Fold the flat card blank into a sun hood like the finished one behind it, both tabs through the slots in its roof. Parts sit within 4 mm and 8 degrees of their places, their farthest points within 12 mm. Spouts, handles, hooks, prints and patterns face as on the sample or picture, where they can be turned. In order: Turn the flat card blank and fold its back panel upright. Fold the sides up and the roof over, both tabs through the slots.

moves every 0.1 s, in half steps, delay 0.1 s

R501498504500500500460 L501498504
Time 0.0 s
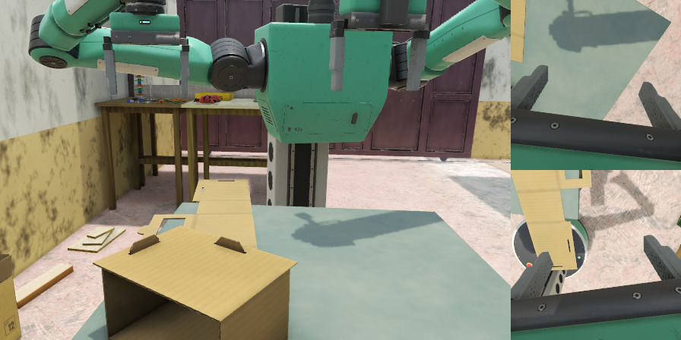C514 R452509429500600500402500482110e386484487 L543505400500600500598500518110e624463445

R503504501500506500460
R506512498500516500460
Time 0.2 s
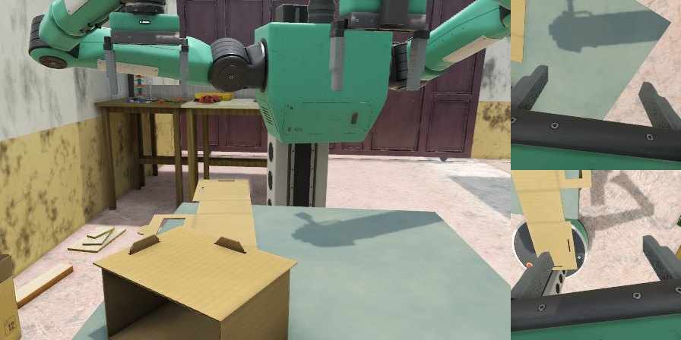C514 R453509429500600500401500483086e386484487 L543505400500600500598500518110e624463445

R509520495500526500460 L503498501
R510526492500532500472
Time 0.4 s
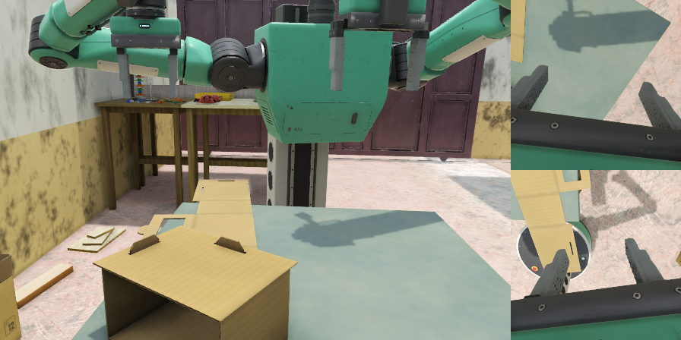C514 R453511429500600500401500490057e386484487 L543505400500600500598500518110e624463445

R510528492500534500500
R510528492501534497500e501510491
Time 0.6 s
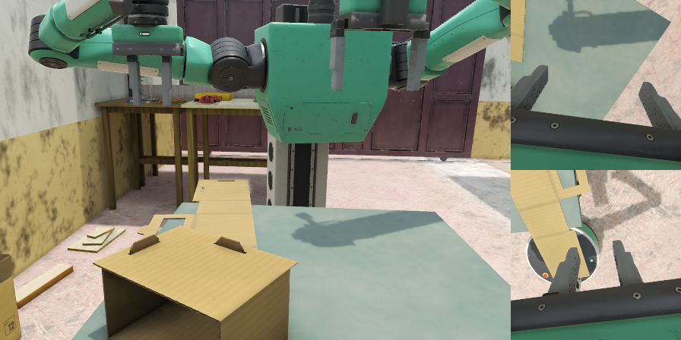C514 R454515427500600501400500506040e387484486 L543505400500600500598500518110e624463445

R510528492501536497500
R509530490500536500500
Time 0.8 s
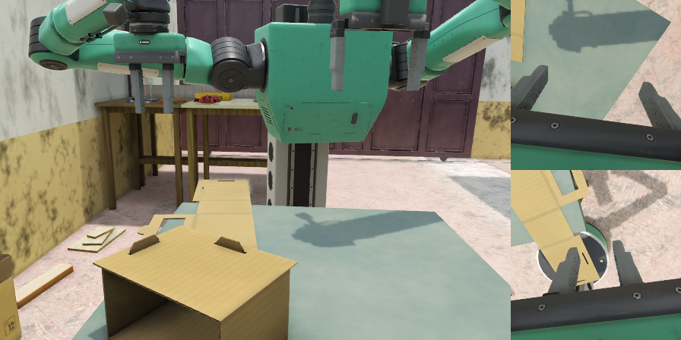C514 R455518426501600501402501520040e387485485 L543505400500600500598500518110e624463445

R510528492500534500500
R510528492500534500500
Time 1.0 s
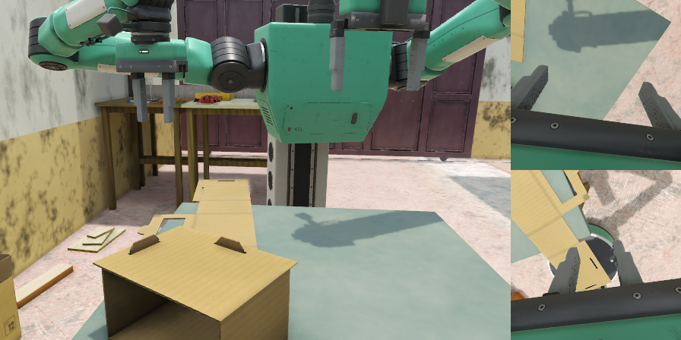C514 R456521425501600501405501530040e387485484 L543505400500600500598500518110e624463445

R510528492500536500500
R510528492499536498500
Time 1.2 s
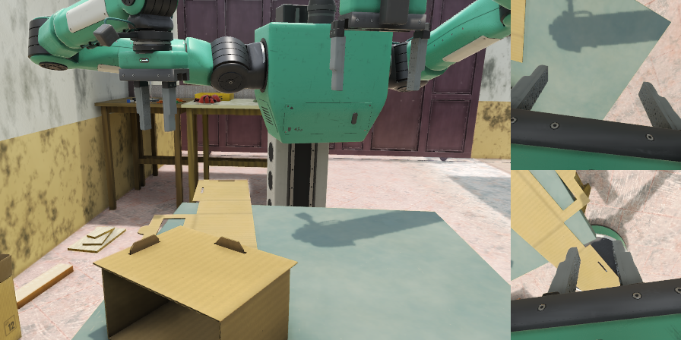C514 R457524424501600501410501543040e387485484 L543505400500600500598500518110e624463445

R510528492499536498500
R508528493502534499500
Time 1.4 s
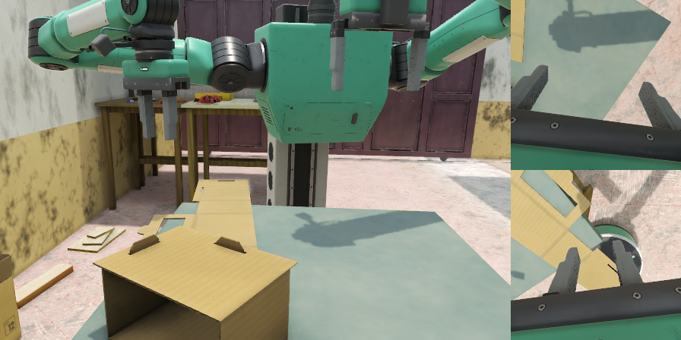C514 R458528423502600501417501555040e387485483 L543505400500600500598500518110e624463445

R510528492502534499500
R510528492500534500500
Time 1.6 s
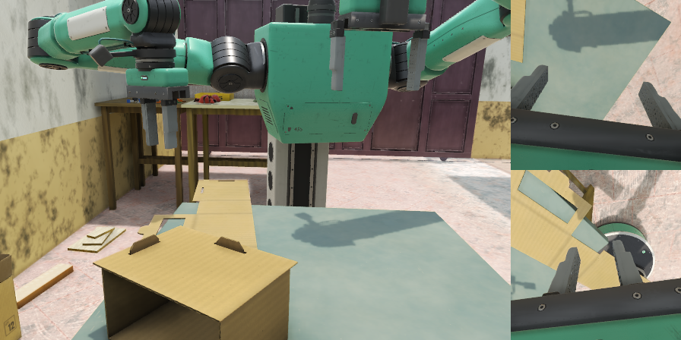C514 R459531422502600502425501566040e388485482 L543505400500600500598500518110e624463445

R510528492500534500500
R510528492499536498500
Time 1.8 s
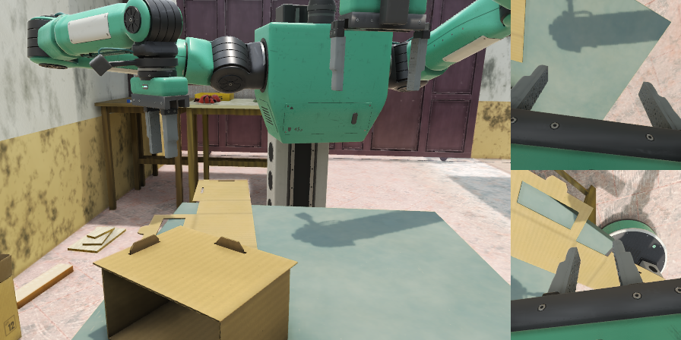C514 R460535420503600502434500575040e388485481 L543505400500600500598500518110e624463445

R509528490499536498500
R509528490500534500500e502510487
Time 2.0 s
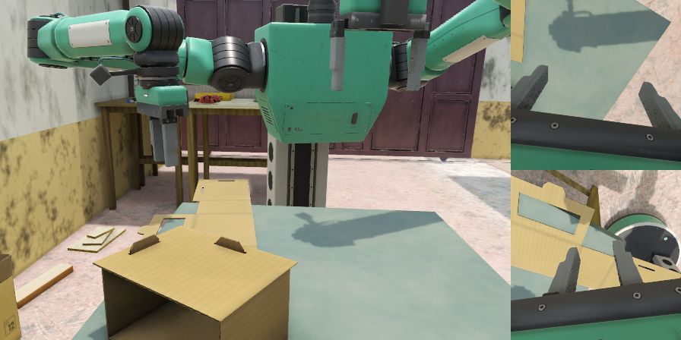C514 R461538419504600501446501584040e389485480 L543505400500600500598500518110e624463445

R510528492500534500500e504508486
R508530493500536500500
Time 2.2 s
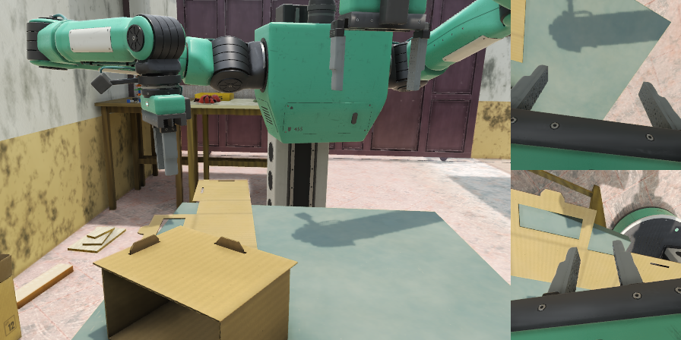C514 R462542418504600501457501590040e389486478 L543505400500600500598500518110e624463445

R510526492499536498500
R510528492499534498500
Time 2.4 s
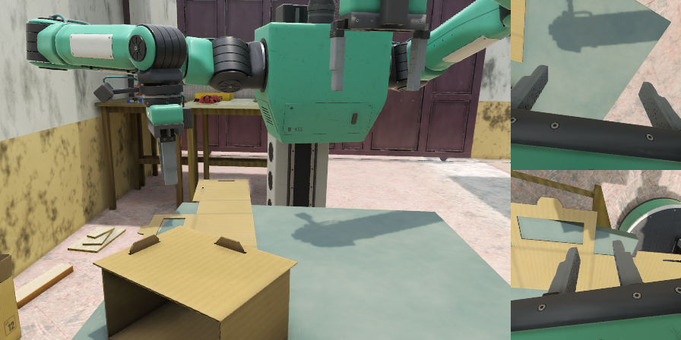C514 R463546417505600501474501597040e390486476 L543505400500600500598500518110e624463445

R508526493500532500500
R506520494500526500500
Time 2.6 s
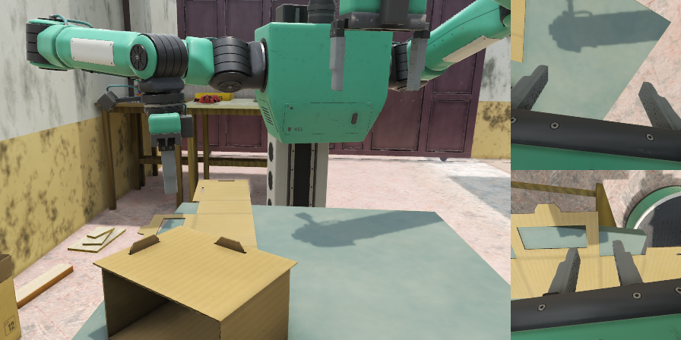C514 R464548416505600500483500599040e390486476 L543505400500600500598500518110e624463445

R505512496500516500500
R504504501
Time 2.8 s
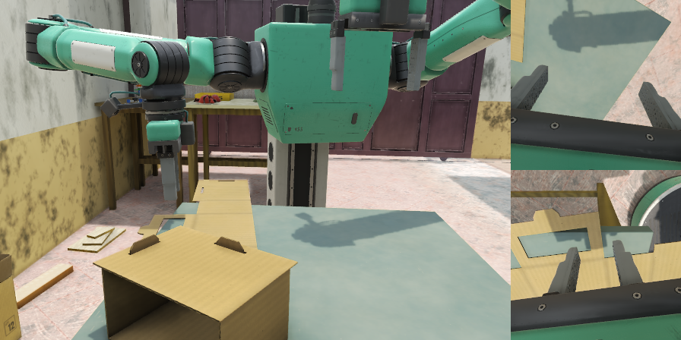C514 R464551415505600500492500600040e391486474 L543505400500600500598500518110e624463445

R503498503500502500500
hold
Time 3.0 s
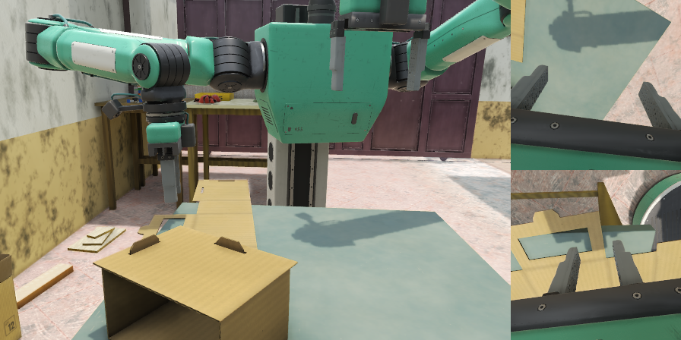C514 R464551415505600500494500600040e391486474 L543505400500600500598500518110e624463445

R501498502
R501512502
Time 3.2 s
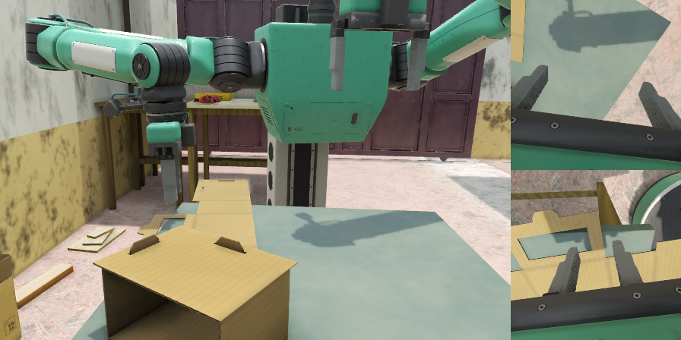C514 R464551415505600500494500600040e391486474 L543505400500600500598500518110e624463445

R501532504500502500500
R502540506
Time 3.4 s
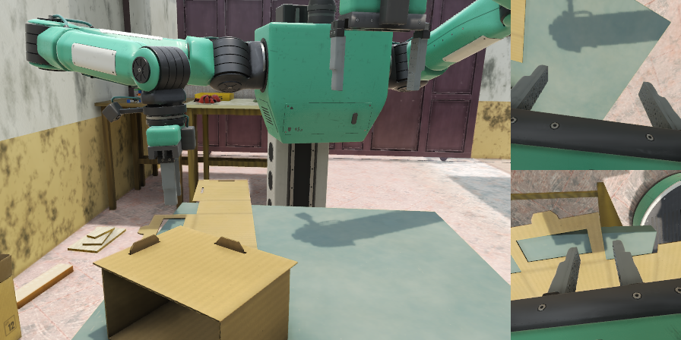C514 R464555415505600501495500600040e391487474 L543505400500600500598500518110e624463445

R501536504
R501526504
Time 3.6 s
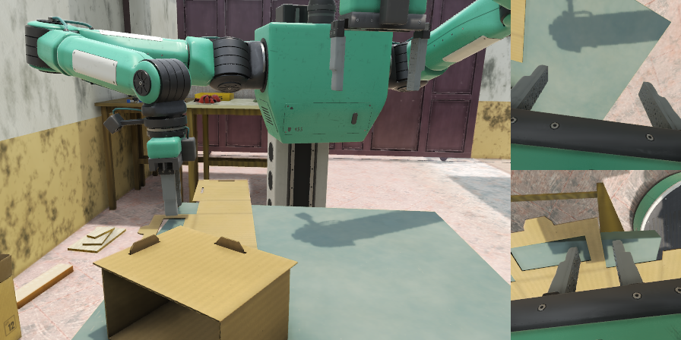C514 R464559415505600500495500600040e391487473 L543505400500600500598500518110e624463445

R501514502
R501506502500500500475
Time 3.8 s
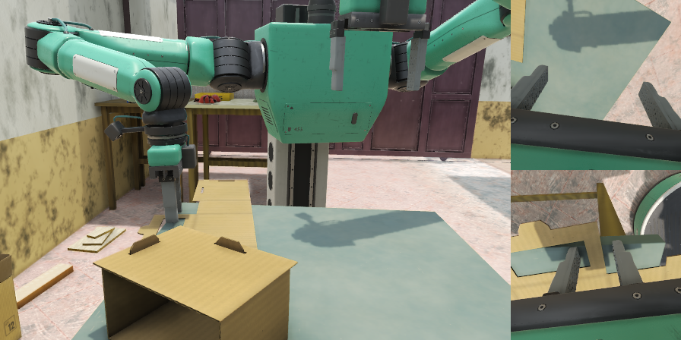C514 R464560415505600500495500600040e391488473 L543505400500600500598500518110e624463445

hold
hold
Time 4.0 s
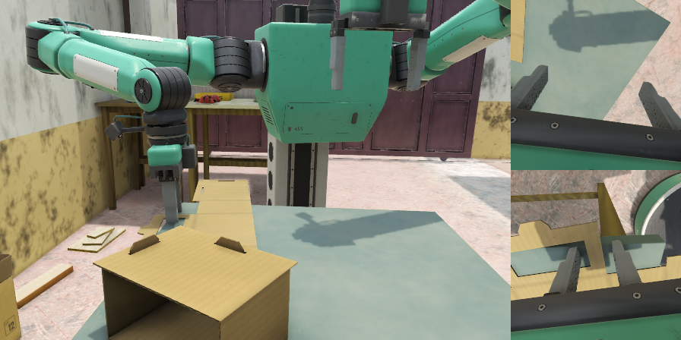C514 R464560414505600500495500600017e391488473 L543505400500600500598500518110e624463445

hold
L501498504500500500460
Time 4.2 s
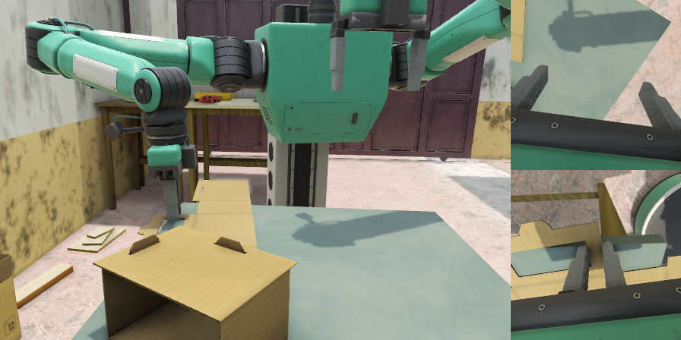C514 R464560414505600500495500600017e391488473 L543505400500600500598500518110e624463445

R502502506499500504500 L503502503501496502460
R502498506500500513500 L505508503501490504460
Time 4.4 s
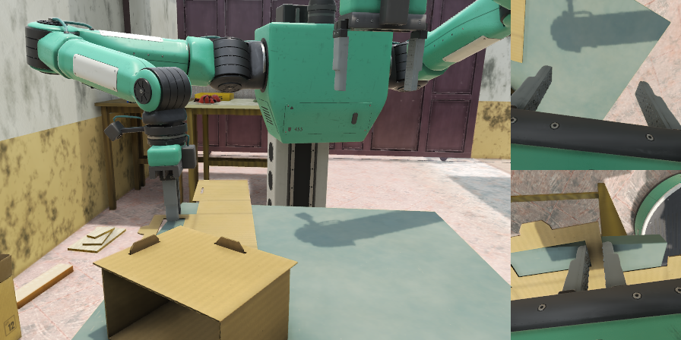C514 R464560415504600499495501600017e391487472 L543506400500600501598500519079e624464445

R510492499501492521500 L511516501505484509460
R520490491498482526500 L516524499510476511460
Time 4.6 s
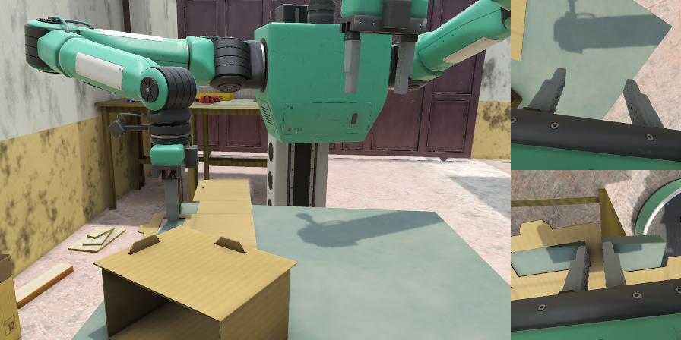C514 R464560415499600500495500600017e392487471 L543507400498600501597502523070e625464445

R531490485498474524500 L521530499511470513460
R534490482496470520500 L519530500511470513460
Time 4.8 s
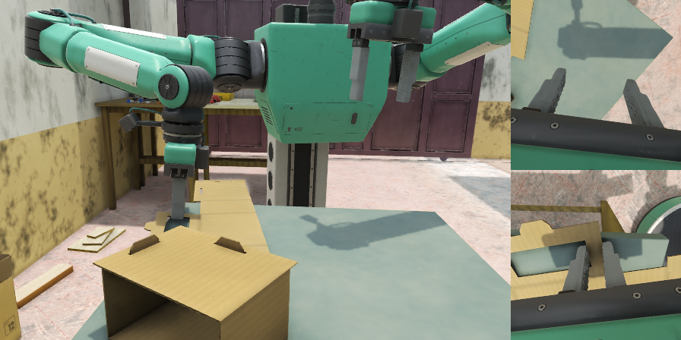C514 R468559413487599498483500599017e398482461 L546511399491599506593506536070e630469445

R533492480496468518500 L515528501509472514500
R533492480495466516500 L513528502509472514467
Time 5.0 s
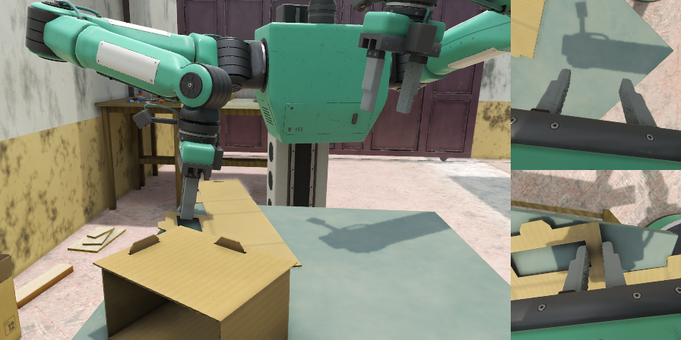C514 R471558411482598495474500597017e401481458 L547513399487599508589508544048e632471445

R535492480494466515500 L515526501508472512500
R538494481494466513500 L517526501510474511500
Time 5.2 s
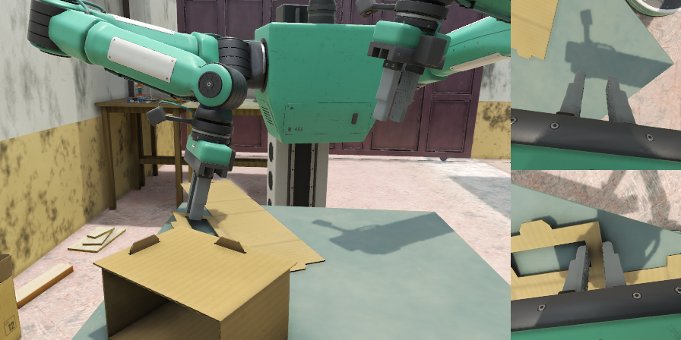C514 R475558408478597491462500592017e405479453 L548517399481598510583511554026e635474445

R537494479494466513500 L517526501510474511500
R537494479492466513500 L515526501508474512500
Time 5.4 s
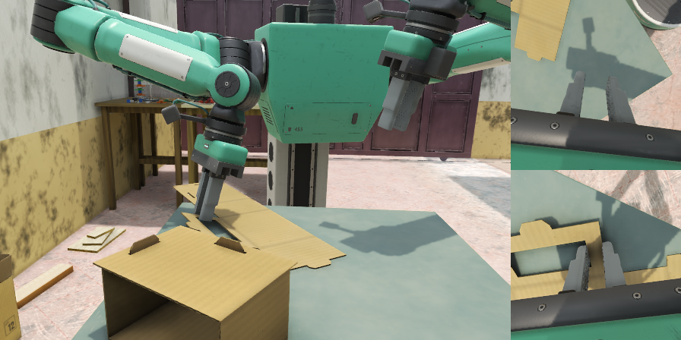C514 R479557406475596485450500587017e409477448 L550520399476596512577512563026e639477446

R538494481491464511500 L515526501508474512500
R536494482491466511500 L515526501508474512500
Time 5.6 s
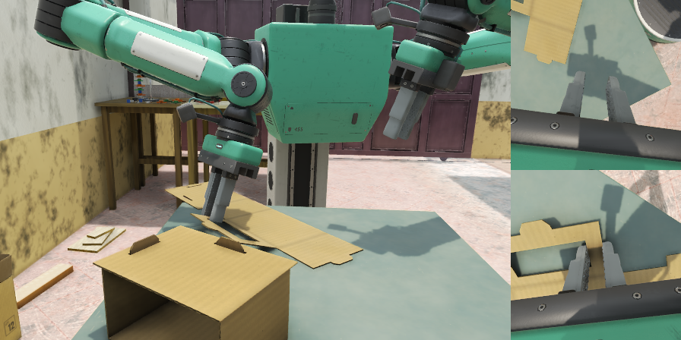C514 R483557403473594479439500579017e414475444 L552523399470595512570513571026e643480446

R533494480489466512500 L515524499508474512500
R536494482489466510500 L515526499508474512500
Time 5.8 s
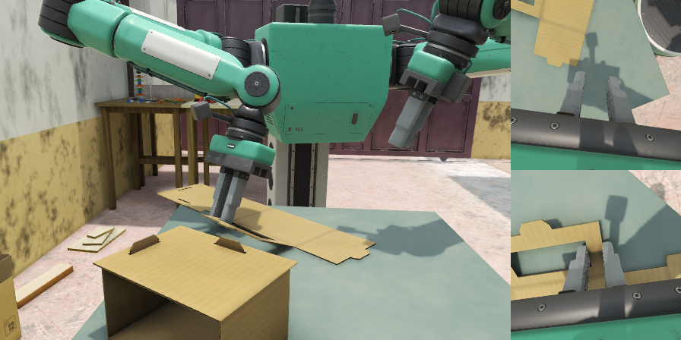C514 R487556401472592472429500570017e417474441 L553526398465593512561513578026e646483448

R536494482487466506500 L515526501508474512500
R534494482487464504500 L515526501508476512500e527524512
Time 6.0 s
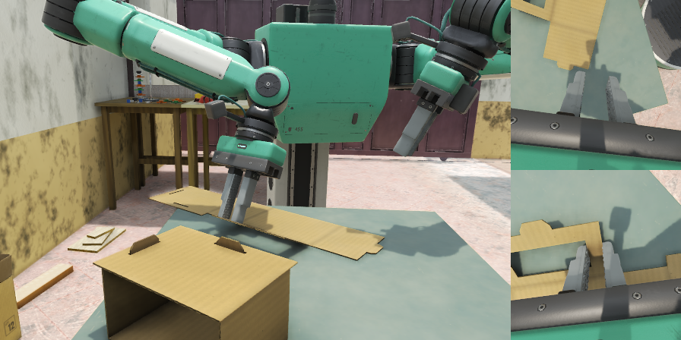C514 R491556398474589464420501560017e420474439 L555529398459591511552513584026e650487449

R534494482487464504500 L515524499508476512500e528524514
R534494482486466503500 L515524499508474512500e529524516
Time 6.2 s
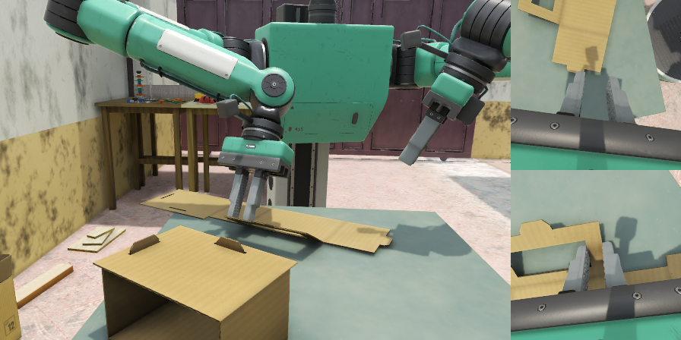C514 R494555396478587456413502549017e422473438 L556532398454588510544513589026e653489451

R533496480483466499500e506498498 L515526501508474512500
R532494481482466498500 L515526501510474511500
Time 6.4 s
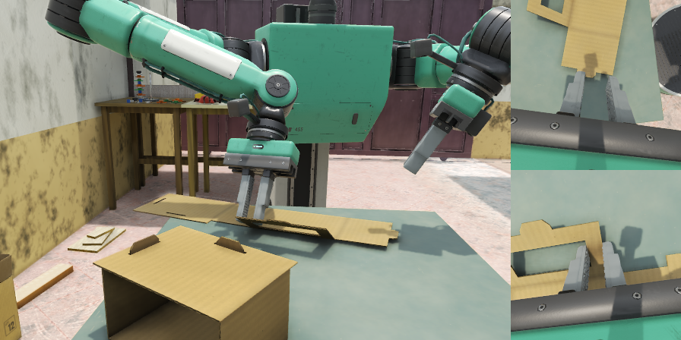C514 R498555394484584449407504537017e423473437 L558535398449586508534511594026e657492452

R532494483484468495500 L515526501510474511500
R530496483485468494500e483522506 L515528499508474512500
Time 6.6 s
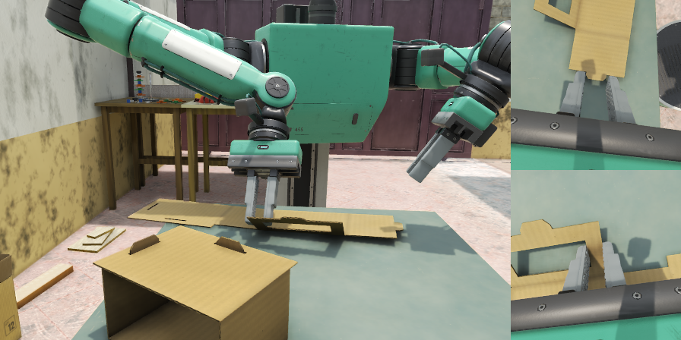C514 R503554391494580441403508521017e422473438 L560539397444583506521508597026e662496455

R530494482483468493500e473538509 L515528499508472512500
R528494482482468491500e471540514 L515528501509472514500
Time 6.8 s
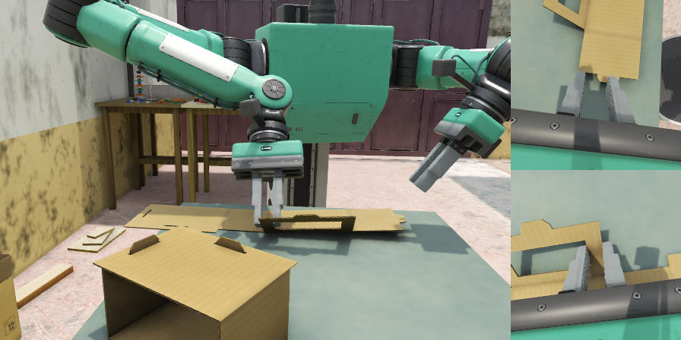C514 R505554389501578437401510511017e421474438 L561541397441580503513506599026e663497457

R520496489487476492500 L513526500508476512500
R511496496490488495500 L511518501507482508500
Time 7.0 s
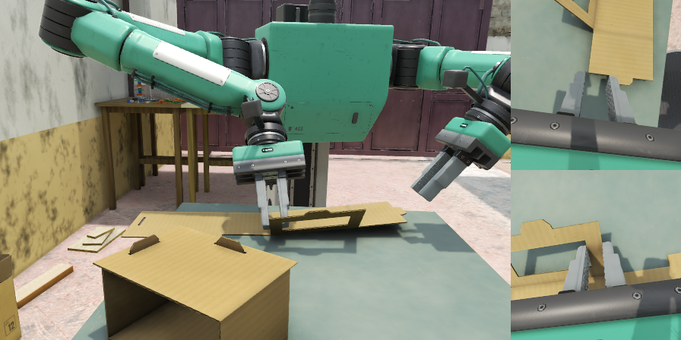C514 R508553387512573433401514497017e416480440 L563546397436577499500502600026e668501460

R506498498 L506508500504488505500
R503498501497500499500
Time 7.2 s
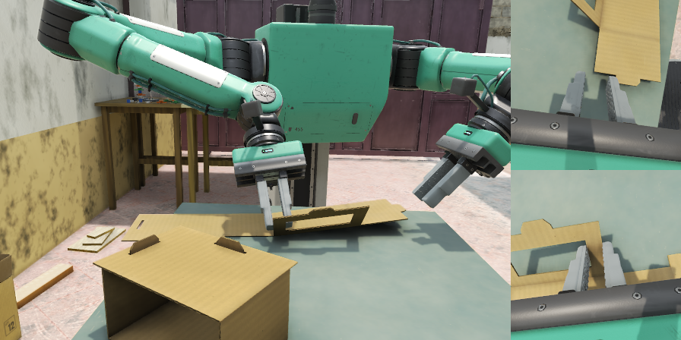C514 R509553387514572432401515496017e416480441 L563547397435576497496500600026e668502461

hold
hold
hold
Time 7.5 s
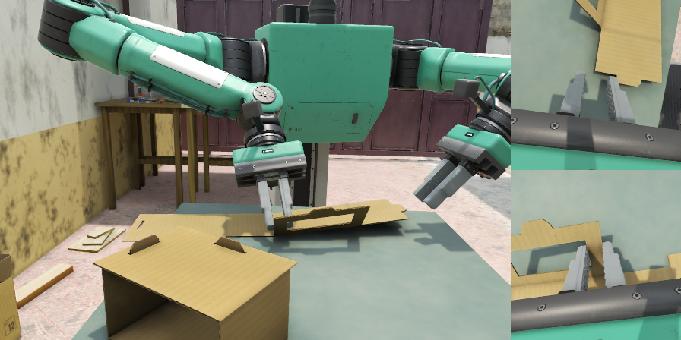C514 R509553387514571431401515496017e416480441 L564547397434575496495500600026e669503461

hold
L501496504
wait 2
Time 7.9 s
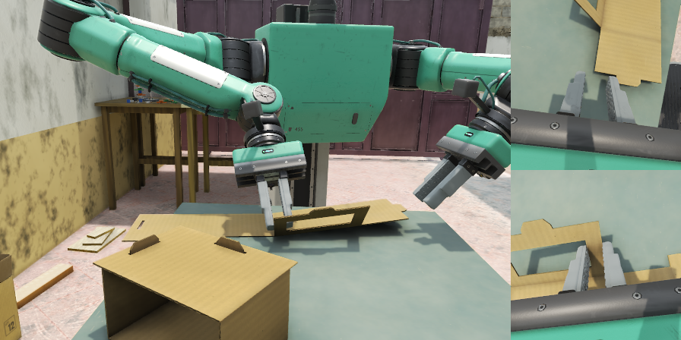C514 R509553387514571431401515496017e416480441 L564547397434575497495500600026e669502462

hold
L501504504
L501512504
